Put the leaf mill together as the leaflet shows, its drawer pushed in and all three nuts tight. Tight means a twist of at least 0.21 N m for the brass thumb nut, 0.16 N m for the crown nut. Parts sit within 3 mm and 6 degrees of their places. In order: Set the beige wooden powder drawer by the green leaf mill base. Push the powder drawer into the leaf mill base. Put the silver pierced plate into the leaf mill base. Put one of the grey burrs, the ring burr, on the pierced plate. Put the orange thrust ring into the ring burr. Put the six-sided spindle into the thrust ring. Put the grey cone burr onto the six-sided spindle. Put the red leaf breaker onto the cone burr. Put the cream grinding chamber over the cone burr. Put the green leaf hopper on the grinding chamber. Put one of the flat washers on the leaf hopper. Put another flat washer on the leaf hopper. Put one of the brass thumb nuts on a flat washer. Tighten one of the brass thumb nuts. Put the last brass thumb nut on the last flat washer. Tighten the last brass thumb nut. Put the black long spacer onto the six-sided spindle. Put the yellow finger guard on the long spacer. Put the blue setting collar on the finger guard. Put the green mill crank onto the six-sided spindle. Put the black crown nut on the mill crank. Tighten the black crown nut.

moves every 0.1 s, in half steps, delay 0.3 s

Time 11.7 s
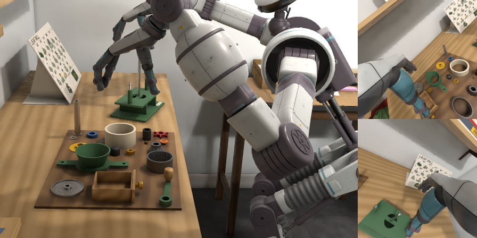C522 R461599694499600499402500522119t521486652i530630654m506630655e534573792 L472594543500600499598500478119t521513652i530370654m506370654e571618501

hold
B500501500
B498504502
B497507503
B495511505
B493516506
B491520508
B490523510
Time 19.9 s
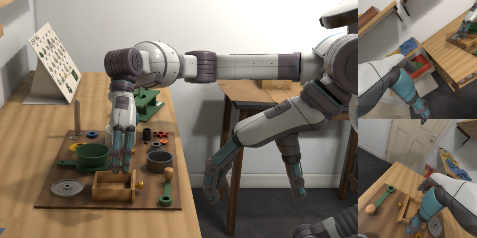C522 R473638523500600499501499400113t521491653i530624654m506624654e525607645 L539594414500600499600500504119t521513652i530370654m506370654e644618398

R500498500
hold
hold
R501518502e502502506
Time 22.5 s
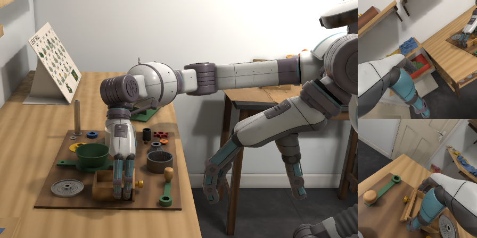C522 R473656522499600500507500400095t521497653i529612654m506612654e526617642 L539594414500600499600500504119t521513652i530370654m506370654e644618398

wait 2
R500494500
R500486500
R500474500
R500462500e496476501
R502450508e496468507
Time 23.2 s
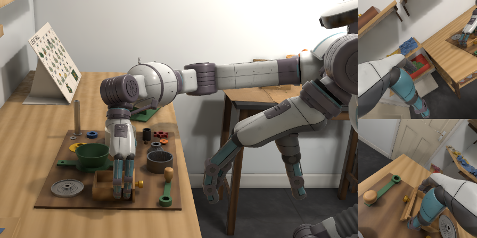C522 R473656522500600500507500400091t521501654i530611655m506612655e526617642 L539594414500600499600500504119t521513652i530370654m506370654e644618398

R504442524500502500500
R510442555499504498500
R514446587498506499500
R520460608498508501500e527488603
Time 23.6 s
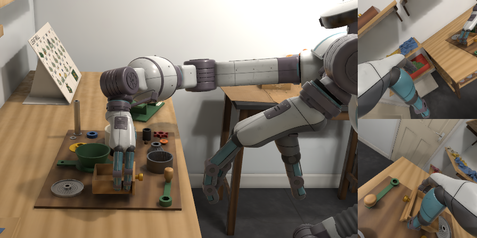C522 R473649523499600500507500400091t521501654i530611655m506612655e526612643 L539594414500600499600500504119t521513652i530370654m506370654e644618398

R524476618500508500500e535492609
R526488617499508498500e543498611
R526498617499508498500e548506605
R526502617501508498500e553506602
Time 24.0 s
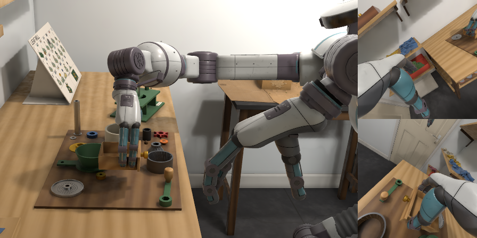C522 R476639538499600499503499400091t521501654i530611655m506612655e529609658 L539594414500600499600500504119t521513652i530370654m506370654e644618398

R527502619501508498500e557504599
R529500619499508498500e562502595
R529502619499508498500e565502591
R526500617501506498500e568500586
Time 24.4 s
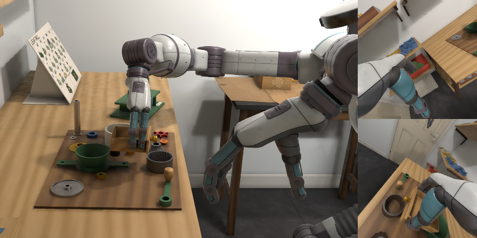C522 R482637564499600499496499400091t521501654i530611655m506612655e541609684 L539594414500600499600500504119t521513652i530370654m506370654e644618398

R526504617501508498500e571496583
R526502617501508498500e577494581
R528502617499508498500e580492576
R526500617500508500500e580494570
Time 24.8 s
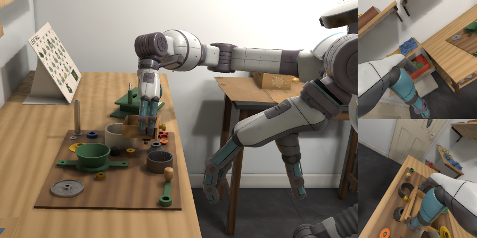C522 R487637588499600499491499400091t521501654i530611655m506612655e555610703 L539594414500600499600500504119t521513652i530370654m506370654e644618398

R526502617502508499500e584490567
R526502617501508498500e585486563
R528502617501508498500e585486556
R528508617499508498500e586486552
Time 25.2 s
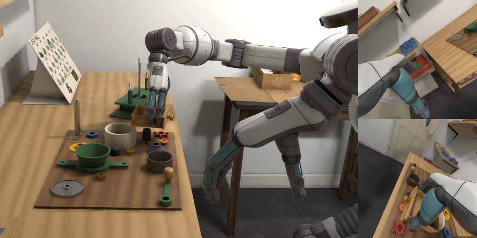C522 R492638609499600499486499401091t521501654i530611655m506612655e568609715 L539594414500600499600500504119t521513652i530370654m506370654e644618398

R526510615500506500500e587484548
R526518615502508499500e585484542
R526518615502508499500e586482537
R528522615501508498500
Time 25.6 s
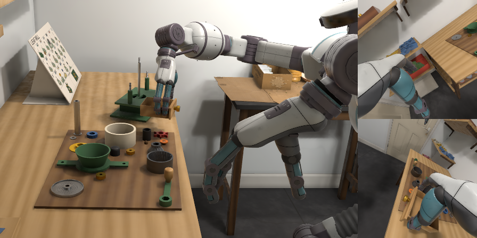C522 R498639635499600499480499402091t521501654i530611655m506612655e590605729 L539594414500600499600500504119t521513652i530370654m506370654e644618398

R527522611499508498500
R524528599500506500500
R519532582502506499500
R511536549
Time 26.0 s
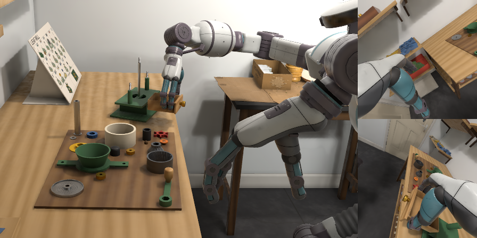C522 R503642656499600499475499403091t521501654i530611655m506612655e603602735 L539594414500600499600500504119t521513652i530370654m506370654e644618398

R505536517
R501530502
R500522500
R500510500
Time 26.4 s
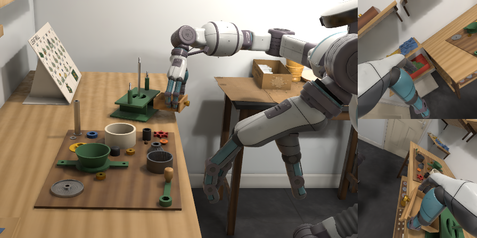C522 R507649672500600499471499404091t521501654i530611655m506612655e615600738 L539594414500600499600500504119t521513652i530370654m506370654e644618398

hold
hold
R489502505501502502500
R478506510
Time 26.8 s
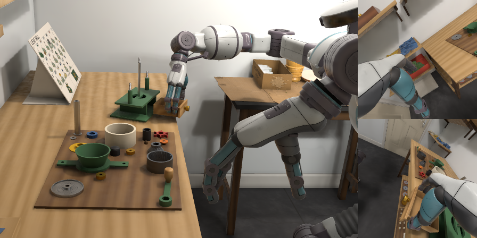C522 R507654673500600500471500404091t521501654i530611655m506612655e615601738 L539594414500600499600500504119t521513652i530370654m506370654e644618398

R474506511
R475504508502502499500
R477500508
R477498506
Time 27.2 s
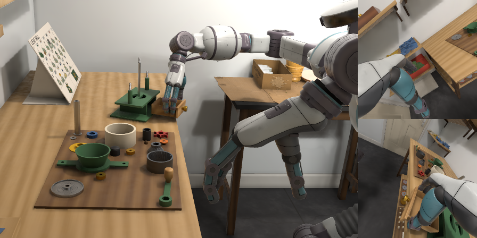C522 R504654674499600500470500404091t521501654i530611655m506612655e614601738 L539594414500600499600500504119t521513652i530370654m506370654e644618398

R473498509
R468500511e478504493
R463500510e471504491
R463500510
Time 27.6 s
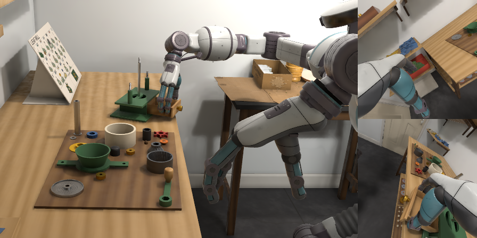C522 R499654675500600500470500405091t521501654i530611655m506612655e610603737 L539594414500600499600500504119t521513652i530370654m506370654e644618398

R467500509
R475502508
hold
R496500501
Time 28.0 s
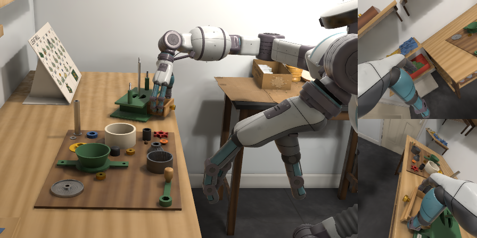C522 R492655677500600500470500405091t521501654i530611655m506612655e604604735 L539594414500600499600500504119t521513652i530370654m506370654e644618398

hold
hold
R500500500t501518501i499488500m500494500
Rt500499500i500499500m500499500
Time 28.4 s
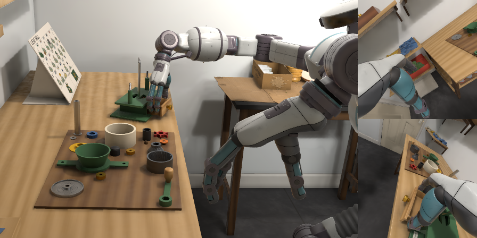C522 R489655678500600500470500405091t521501654i530611655m506612655e601606734 L539594414500600499600500504119t521513652i530370654m506370654e644618398

Ri500501500m500501500
hold
Rt500501500i500501500m500501500
Rt500500501i500501500m500501500
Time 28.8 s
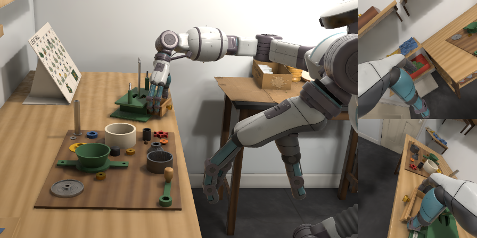C522 R489655678499600501470500405094t522498653i530612655m506613655e601606734 L539594414500600499600500504119t521513652i530370654m506370654e644618398

Rt500496500i500505500m500506500
Rt500492500i500511500m500510500
Ri500509500m500508500
Rt500497500i500504500
R500486500t500498500i500502500m500503500
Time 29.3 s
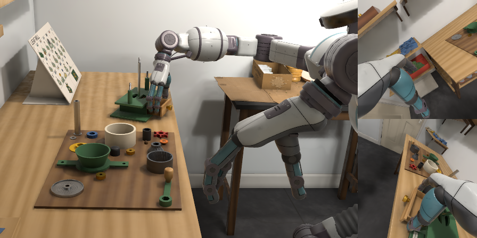C522 R489655678499600501470500405098t521496654i530615655m506616655e601606734 L539594414500600499600500504119t521513652i530370654m506370654e644618398

R500460500t500496499i500505499m500506500
R509448485i500506499m500507500
R525458460
R539478436
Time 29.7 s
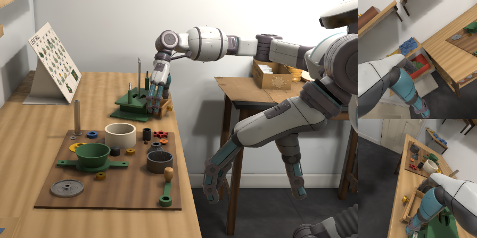C522 R489654678499600501470500405113t521490653i530624655m506624655e601605734 L539594414500600499600500504119t521513652i530370654m506370654e644618398

R550492423
R548510423
R539528436e514496505
R523544455
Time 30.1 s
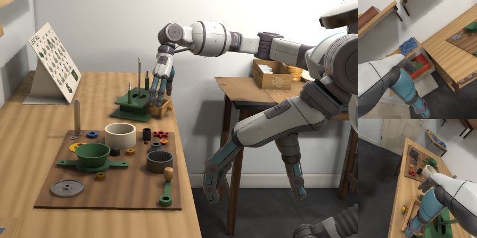C522 R494646672499600501469501405119t521486652i530630653m506630655e603604734 L539594414500600499600500504119t521513652i530370654m506370654e644618398

R506552474
R485546491
R467524507
R454504514
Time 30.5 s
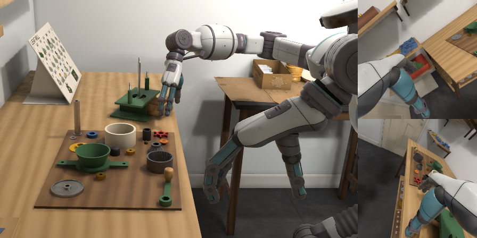C522 R502650659499600501469501405119t521486652i530630653m506631655e605603735 L539594414500600499600500504119t521513652i530370654m506370654e644618398

R450496515
R452498515
R456496514
R466498511
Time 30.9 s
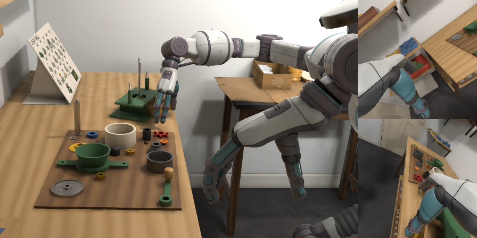C522 R496656659500600500470500405119t522486652i530630653m506631655e601606734 L539594414500600499600500504119t521513652i530370654m506370654e644618398

R475498508
R483500506e491496496
R485498504
R492498502
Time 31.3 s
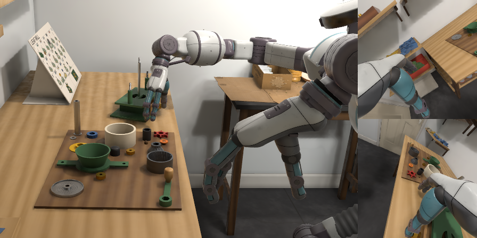C522 R487656661500600500470500405119t522486652i530630653m506631655e594609730 L539594414500600499600500504119t521513652i530370654m506370654e644618398

R504498499
R514498496
R517498494
R514500496
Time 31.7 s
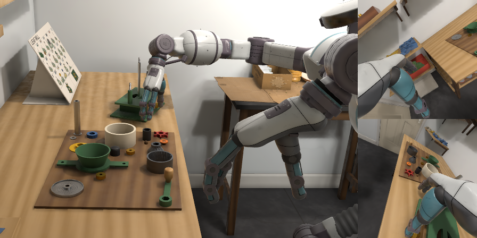C522 R485655662500600500469500405119t522486652i530630653m506631655e592608730 L539594414500600499600500504119t521513652i530370654m506370654e644618398

R508500498
hold
hold
hold
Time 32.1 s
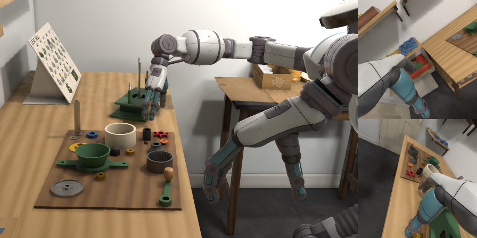C522 R487655661499600501469500405119t522486652i530630653m506631655e594608731 L539594414500600499600500504119t521513652i530370654m506370654e644618398

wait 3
Ri499500500m500493500
Ri497500500m500469495
Ri494500500m501438473
Ri493499499m502435446
Rm502459451
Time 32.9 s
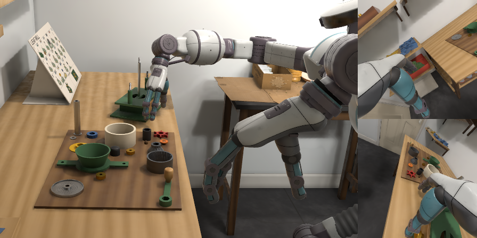C522 R488655661499600501470500405119t522486652i530630653m506629655e595608731 L539594414500600499600500504119t521513652i530370654m506370654e644618398

hold
Rm501497491
Rm501499493
hold
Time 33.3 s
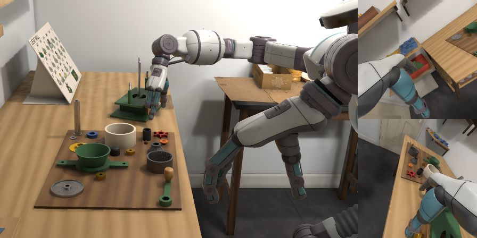C522 R488655661499600501470500405085t522486652i522626654m508557607e595608731 L539594414500600499600500504119t521513652i530370654m506370654e644618398

R497498495t500507501i500498500m500500496
R490486476499504498500t500510501i500495500
R481472451498506499500t500512501i500492500
R473458427497510497500t500511500i500494498
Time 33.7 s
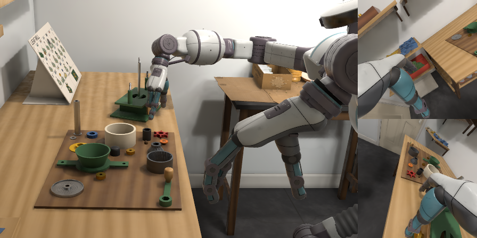C522 R488655661499600501470500405083t522486652i522624654m509555595e595608731 L539594414500600499600500504119t521513652i530370654m506370654e644618398

R467452412498510494500t499511500i499496498e438496469
R465448404498512494500t499511500i499496499
R462448402497512495500t500510499i499494500
R464454402497512495500t501510494i500490496
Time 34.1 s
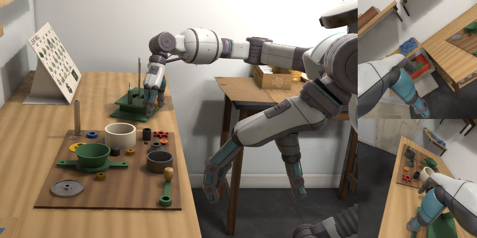C522 R484650652501600499466500406064t522499653i522613656m508555593e589608728 L539594414500600499600500504119t521513652i530370654m506370654e644618398

R462462400497512495500t502512486i501489491e430492452
R459472399497514497500t502511482i502490486
R459480397497514497500t502507486i503491484
R458488395495514495500t501506493i503491489
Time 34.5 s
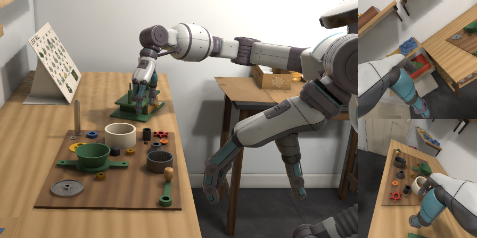C522 R477640633506600497458500409047t522513652i521605654m508555593e574608719 L539594414500600499600500504119t521513652i530370654m506370654e644618398

R458494393495514495500t500506498i502491495e434498437
R456496394495514497500t500504499i500497499e438496436
R456496394495514497500t500501500i500496500e442494435
R458498395495514497500
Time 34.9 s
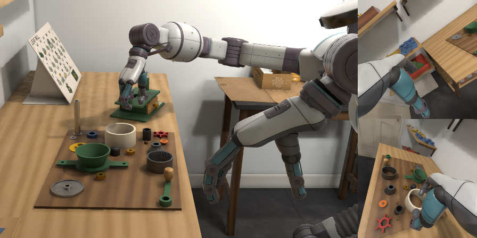C522 R469635612509599494450500414028t524524634i524591636m508555593e560607708 L539594414500600499600500504119t521513652i530370654m506370654e644618398

R458496395495514497500t500502500
R456496396495514497500t500501500
R456496394495514497500t501504499i501496499m500500498e448494419
R458498393495514497500t500501500i500499500m500500499e452490418
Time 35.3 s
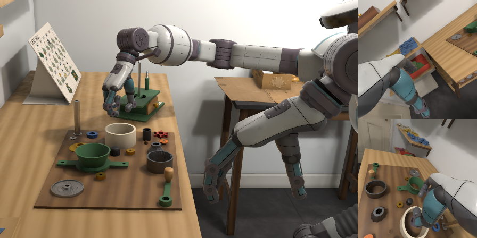C522 R461635590513599490441499419022t524528633i525585635m508555593e547606694 L539594414500600499600500504119t521513652i530370654m506370654e644618398

R458496393495514497500i500499500e455490415
R458498395495514497500t500501500i500502500m500500501e456492410
R456498396495514497500i500501500e459490407
R456506396495514497500e465494406
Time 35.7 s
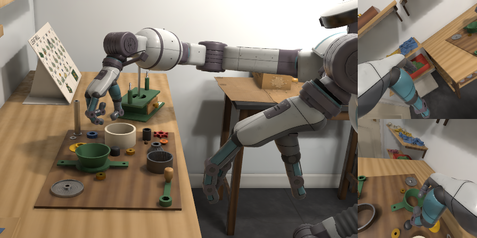C522 R452634568515598486434499425017t524531633i526583635m508555592e537605677 L539594414500600499600500504119t521513652i530370654m506370654e644618398

R457516398495514497500t500501500e471500406
R460536403495512497500e476512407
R462556411496512499500e482522414
R468576424496510499500e489534426
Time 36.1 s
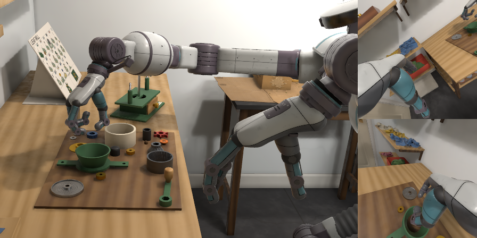C522 R444633547518597481427500431017t524532633i526584635m508555593e528603658 L539594414500600499600500504119t521513652i530370654m506370654e644618398

R474586441496510501500e495540441
R485582465e499538465
R491562482
R495536497498502501500
